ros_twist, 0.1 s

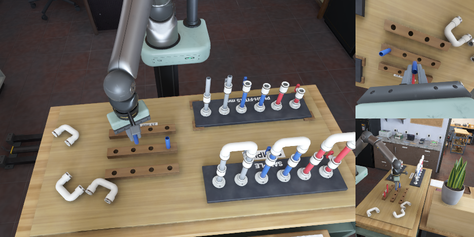R 612 -110 119, 0 0 -100, 40 -92 0, 13. Base. Camera 1077 13 803, -60 2 -80, 8 100 -4

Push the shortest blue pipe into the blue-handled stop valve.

twist: {linear: {x: -0.003, y: 0.208, z: 0.083}, angular: {x: 0.01, y: -0.03, z: 0.16}}
gripper: {position: 0.000}
cmd_vel: {linear: {x: 0.000, y: 0.000}, angular: {z: 0.00}}
